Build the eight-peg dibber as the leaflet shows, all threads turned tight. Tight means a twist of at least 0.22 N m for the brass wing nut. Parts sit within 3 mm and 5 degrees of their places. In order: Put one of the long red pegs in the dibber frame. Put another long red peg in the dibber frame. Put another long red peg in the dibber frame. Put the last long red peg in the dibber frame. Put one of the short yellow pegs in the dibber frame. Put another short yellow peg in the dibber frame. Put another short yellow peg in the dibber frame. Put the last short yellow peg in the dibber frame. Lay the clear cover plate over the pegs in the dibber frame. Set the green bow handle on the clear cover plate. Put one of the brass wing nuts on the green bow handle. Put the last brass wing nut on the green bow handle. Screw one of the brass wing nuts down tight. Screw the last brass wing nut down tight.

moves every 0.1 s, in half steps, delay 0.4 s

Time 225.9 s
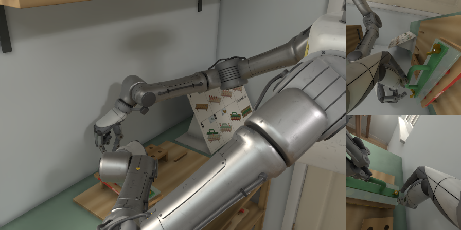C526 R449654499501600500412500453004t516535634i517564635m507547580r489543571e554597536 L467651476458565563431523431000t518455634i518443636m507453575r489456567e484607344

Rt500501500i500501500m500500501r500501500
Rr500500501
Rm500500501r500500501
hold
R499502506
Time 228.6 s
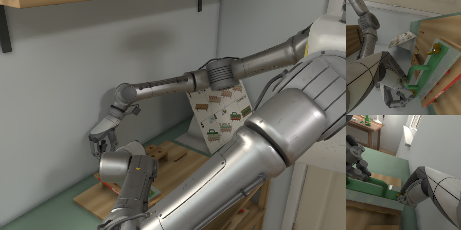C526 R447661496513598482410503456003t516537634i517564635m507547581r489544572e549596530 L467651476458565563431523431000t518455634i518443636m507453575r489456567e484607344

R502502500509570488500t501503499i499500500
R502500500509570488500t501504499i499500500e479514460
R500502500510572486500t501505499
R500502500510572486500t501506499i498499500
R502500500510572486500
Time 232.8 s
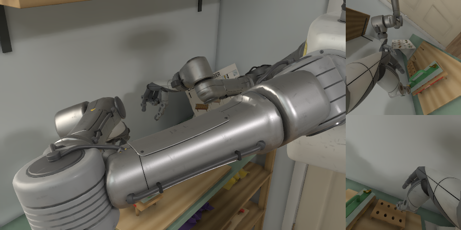C526 R484624514468595496428479566027t514520634i516581636m507547580r489544572e588607549 L461625450482590539438520425027t514479634i516419635m507453580r489457571e471565329

hold
R504498499
R505498497
hold
hold
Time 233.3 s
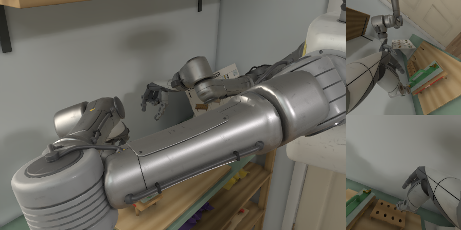C526 R484624514469595496428479566027t514520634i516581636m507547580r489544572e588607549 L461625450482590539438520425027t514479634i516419635m507453580r489457571e471565329

hold
hold
hold
hold
hold
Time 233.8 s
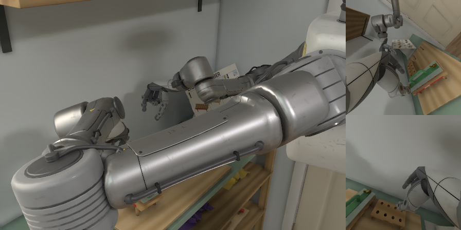C526 R484624514469595496428479566027t514520634i516581636m507547580r489544572e588607549 L461625450482590539438520425027t514479634i516419635m507453580r489457571e471565330

hold
hold
hold
hold
hold
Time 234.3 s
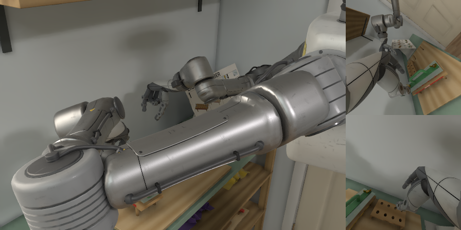C526 R484624514469595496428479566027t514520634i516581636m507547580r489544572e588607549 L461625450482590539438520425027t514479634i516419635m507453580r489457571e471565330

done
